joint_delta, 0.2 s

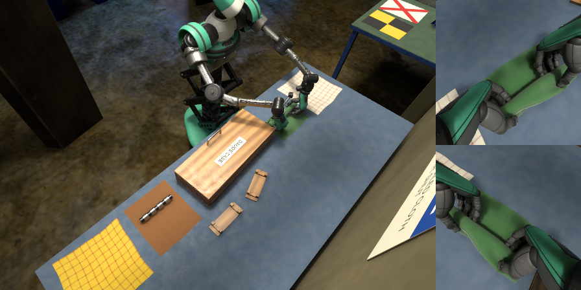R joints 67 19 -50 63 63 -88 30, 572 -73 848, -56 22 -80, 83 18 -54, 27, tips 18 23 125, 21 66 126, 4 65 127, -13 55 121, -28 57 109. L joints 68 17 -52 62 64 -87 32, 570 57 847, -57 -22 -79, -82 17 54, 24, tips 16 -25 124, 20 -66 126, 4 -61 126, -13 -57 122, -28 -58 109. Torso joints 236. Base. Camera 1041 -1036 2069, -39 41 -82, 70 71 2

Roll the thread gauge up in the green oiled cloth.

R489512501529492514508485t498520495i500487496m500489496r500498499l500499500 L488513501530492514508485t501477493i500513496m500508497r500501499l500500500 B500500500
